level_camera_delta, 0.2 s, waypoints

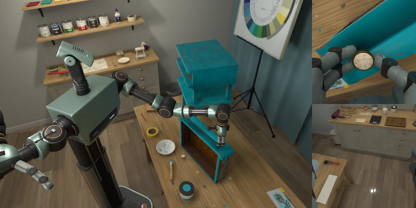R -372 463 248, 50 50 -71, -83 4 -56, 126, tips 0 -75 146, 12 74 147, -12 74 147. L 291 991 848, 0 100 0, 9 0 100, 23, tips 0 21 145, 12 -18 146, -12 -19 146. Camera 1324, -5 62 78, 100 9 0

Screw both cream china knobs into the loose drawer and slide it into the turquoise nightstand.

R500500499500500500500i500500500m500500500 L500500499500556500485t500491497i500506498m500507498
